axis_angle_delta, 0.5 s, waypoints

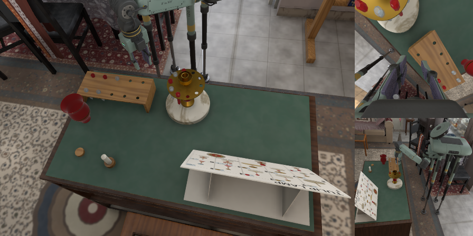R 601 136 212, 0 0 -100, 88 -48 0, 36. Base. Camera 1116 559 920, -41 -25 -88, -37 92 -9

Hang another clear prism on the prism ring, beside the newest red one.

position: 2.9 -12.8 -5.4; rotation: -0.01 -0.01 -1.00 18.3
